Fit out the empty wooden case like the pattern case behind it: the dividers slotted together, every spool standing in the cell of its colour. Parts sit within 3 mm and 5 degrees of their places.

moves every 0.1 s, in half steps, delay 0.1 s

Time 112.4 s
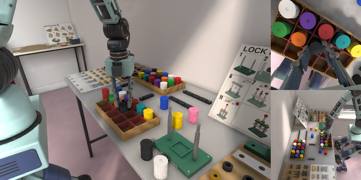C526 R483581396500600500598500480036e457443348

R501502498
R500502500
hold
hold
R500502500500500500511
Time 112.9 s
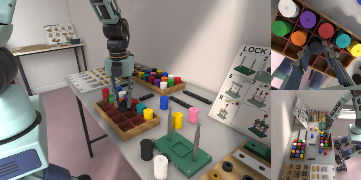C526 R483581396500600500598500480036e457443348

hold
hold
hold
R500490500
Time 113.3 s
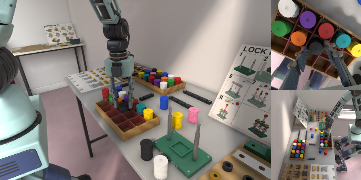C526 R483581396500600500598500480047e457443348

R502474501
R513464497
R532466494
R559476490500500500509
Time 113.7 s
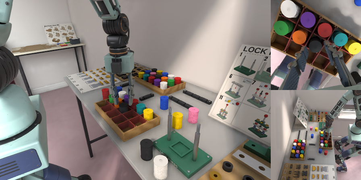C526 R484577396500600500598500480047e455441346

R587486484
R605492479e555524481
R609496479e561530482
R609500479500500500500e558532487
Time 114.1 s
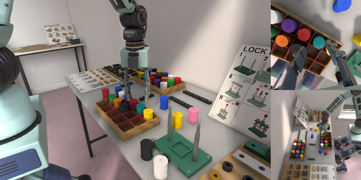C526 R501573393500600500598500481056e461443342

R609502479
R609502479
R609502479
R607506480
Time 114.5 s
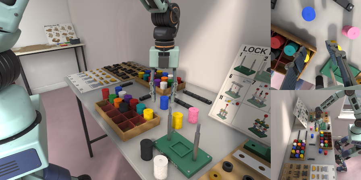C526 R525573388499600500598501481056e474451340

R604510481
R584514484
R554516491
R527514496
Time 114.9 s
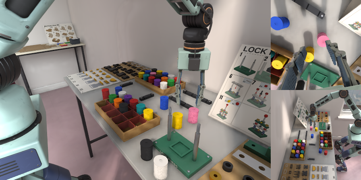C526 R546574384499600500598501481056e485462339

hold
hold
hold
R500500500
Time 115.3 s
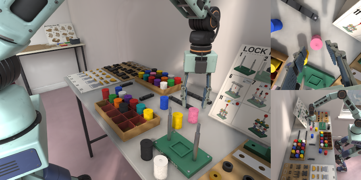C526 R550576384499600500598501481056e487464339

R500502500
R502518501
R504534502
R504540502
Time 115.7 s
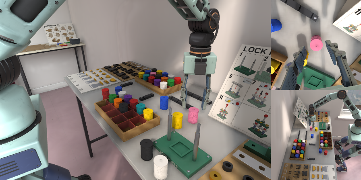C526 R550579384500600500598500481056e488465340

R502532501
R500516500
R500506500
hold
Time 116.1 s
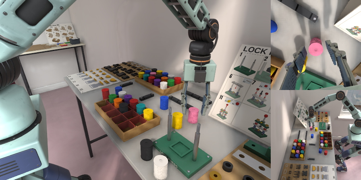C526 R551584384500600500598500481056e490468340

R500500500498502499475
hold
R500500500500500500500
hold
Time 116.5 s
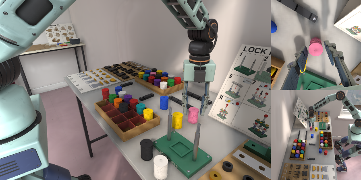C526 R551584384500600499598500480042e490468341

hold
hold
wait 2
R500484500
R497464501
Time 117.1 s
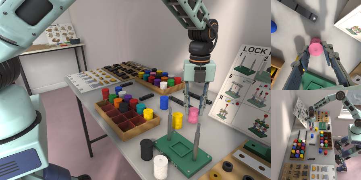C526 R551584384500600500598500480035e490468341

R482442500
R463430502
R438436502
R416450502
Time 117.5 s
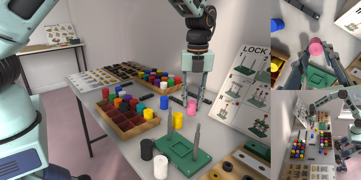C526 R547573384500600500598500480035e484461339

R404470503
R400482503
R398494502e442460491
R397498504
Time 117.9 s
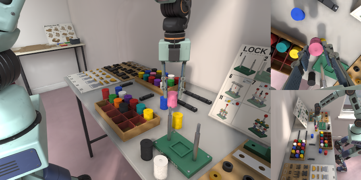C526 R527566384501600500598499480035e470448338

R398500502501500503500
R397502504
R404504503
R415508504
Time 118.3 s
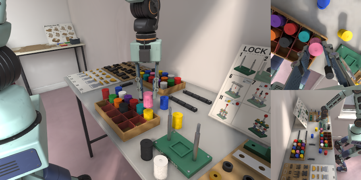C526 R505566385501600500598499480035e456440338

R438512502
R462512501
R484508501
hold
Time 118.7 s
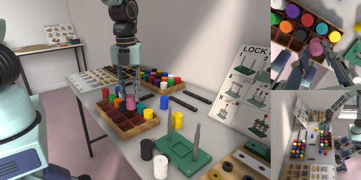C526 R491568385500600500598500480035e448437339

hold
hold
R500518500
R500536500500498500500
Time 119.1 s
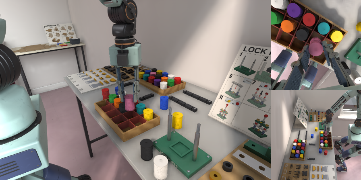C526 R490569385500600500598500480035e449438339

R500556500
R500562500
R500550500
R500530500
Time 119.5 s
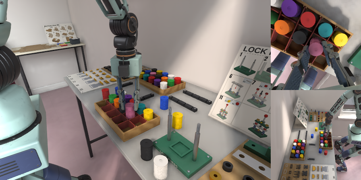C526 R490579385499600500598501481035e457441341

R500514500
hold
hold
R500500500
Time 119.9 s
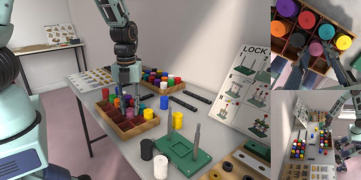C526 R490583385500600500598500481035e460443343

hold
hold
hold
R500500500500500500512
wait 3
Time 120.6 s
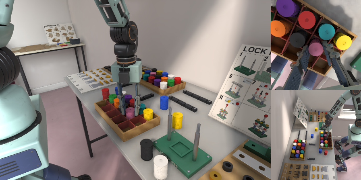C526 R490583385500600500598500481042e460443343

R500494500
R500476500
R507460508500500500509
R520452526
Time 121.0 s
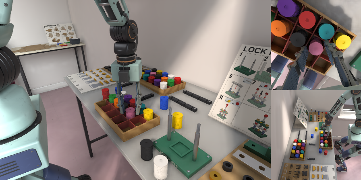C526 R490581385500600500598500481047e458442342

R539458547
R558476567
R573494577
R587502571
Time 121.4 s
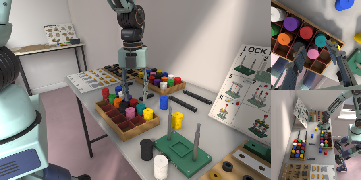C526 R498572395500600500598500481056e460443344

R594504554
R595506539501502498500
R587510528
R561518517
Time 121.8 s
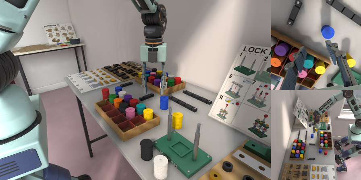C526 R517573407499600499598501480056e474454351

R530520506
R512512504
hold
hold
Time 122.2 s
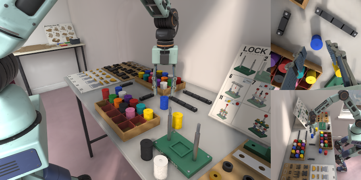C526 R526576410499600500598501480056e480459353

hold
R501518498
R504536497
R503540499500498500500
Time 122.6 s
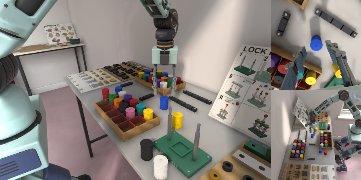C526 R526577410500600500598500480056e480460353

R500532500
R498518499
hold
hold
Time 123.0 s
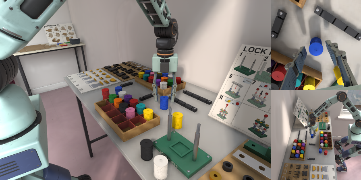C526 R527584410500600500598500481056e482463355

R500500500500500500475
hold
hold
hold
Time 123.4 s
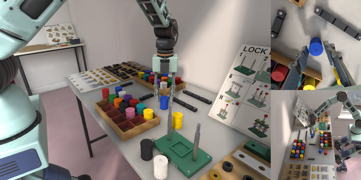C526 R527584410500600500598500481038e482463355

hold
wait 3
R500484500
R499466497
R492444489
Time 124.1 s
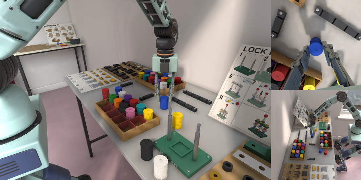C526 R527583410500600500598500481036e482462354

R482430478e467460468
R466434460
R451448442
R441468432
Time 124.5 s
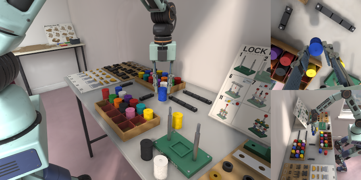C526 R523570405501600500598499481036e475454348

R439484426
R437496425
R437500425
R441504432499502502500
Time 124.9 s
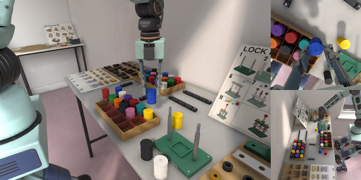C526 R510566389501600500598499481036e460443339

R448508440
R462512456
R478512473
R492508489
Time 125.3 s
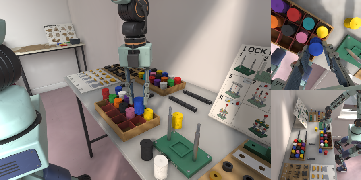C526 R498567377501600500598500480036e449438335

R499504497
hold
R500500500
R500502500
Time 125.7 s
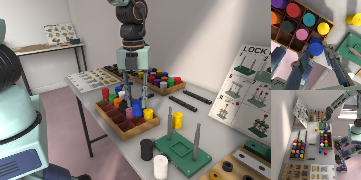C526 R497569375500600500598500480036e449438335

R500516500
R500536500
R500554500
R500562500500498500500
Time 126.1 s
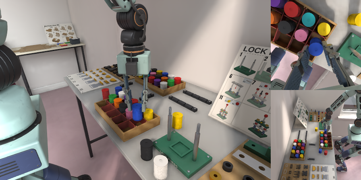C526 R497574375500600500598500480036e452439336

R499550502
R500530500
R500512500
R500504500
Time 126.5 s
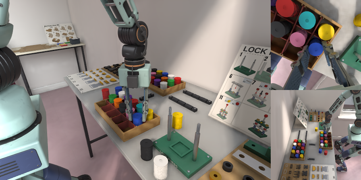C526 R497583375500600500598500481036e461443338

R500502500
hold
R500500500
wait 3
R500500500500500500511
hold
hold
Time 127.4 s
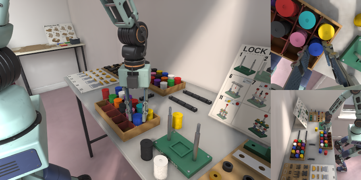C526 R497583375500600500598500481036e461443338

hold
hold
R500488500
R500470500500500500509
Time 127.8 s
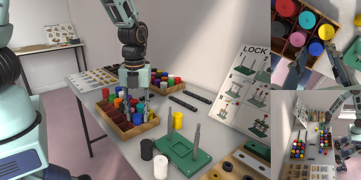C526 R497583375500600500598500481047e461443338

R491454513500502500500
R480448535
R464456558500504500500
R452472577500506500500
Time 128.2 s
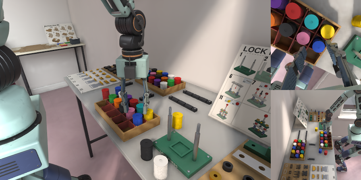C526 R495574378500600500598500480056e453439337

R445484586500506500500
R443492590502506501500
R441498589501508503500
R444500588501508503500
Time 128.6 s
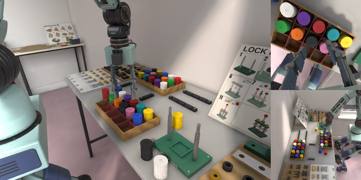C526 R484570396500600500597500476056e449439344

R444502588502508501500
R444500588500508500500
R444502588500508500500
R444506588502506501500
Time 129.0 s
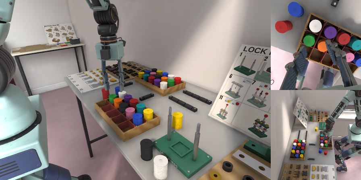C526 R472570415500600499595500470056e451441354

R447512583502506501500
R450520576502506501500e512528556
R466524554e512524542
R479524532e510518530
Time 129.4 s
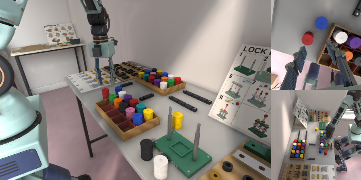C526 R460572433500600499594500465056e453446367

R493516514503500499500
hold
hold
R501500498
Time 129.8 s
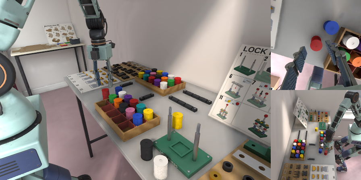C526 R457576437500600500593500464056e454449371

hold
R500508500
R499518497
R499530497
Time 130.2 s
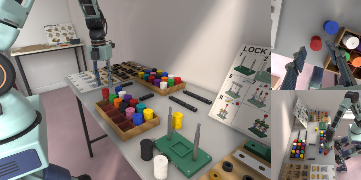C526 R458576437500600500594500465056e454449371

R499536497
R500530500
R500520500
R498510499
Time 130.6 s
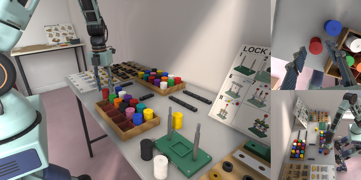C526 R457583437500600500593500464056e456452374

hold
hold
R502500501500500500475
hold
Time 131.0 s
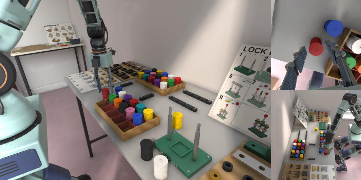C526 R457584436500600500594500465056e456452375

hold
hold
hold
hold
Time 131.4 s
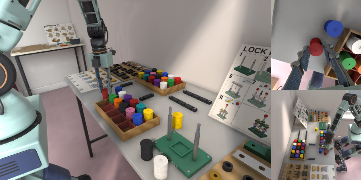C526 R457584437500600500594500465036e456452375

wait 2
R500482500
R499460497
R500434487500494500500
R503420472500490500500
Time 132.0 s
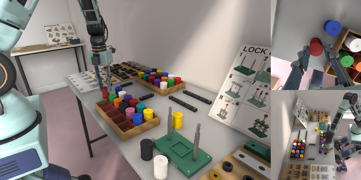C526 R457580436500600500594500465036e455450373

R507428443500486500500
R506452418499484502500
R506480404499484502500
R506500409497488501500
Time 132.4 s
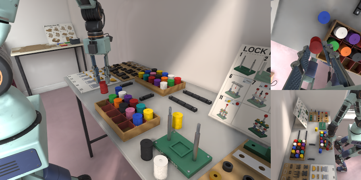C526 R458566425500600501597500474036e447441358

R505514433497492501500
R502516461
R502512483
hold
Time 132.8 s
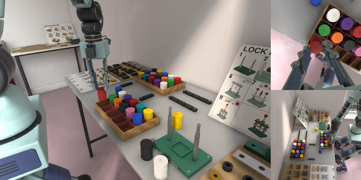C526 R459568410499600500598501480035e442437350

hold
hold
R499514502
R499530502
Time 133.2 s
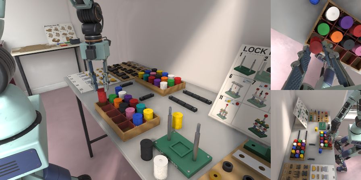C526 R459568410499600500598500480035e443437350

R499546502
R500550500
R500540500501498498500
R500524500
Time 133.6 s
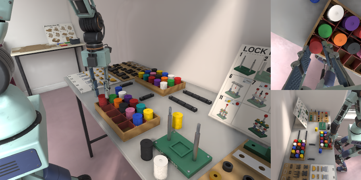C526 R459577410499600500598501480035e449440355

R498510499
hold
R501506498
hold
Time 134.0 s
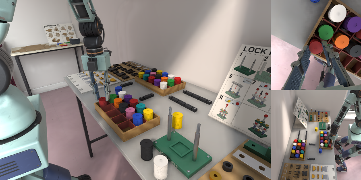C526 R459580410501600500598500481035e449441357

hold
R501502498
R499500497
hold
R500500496
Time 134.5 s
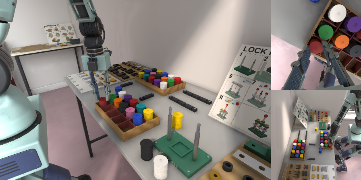C526 R459580410500600500598500481035e449441356

R499500497
R499502497
R500502500
hold
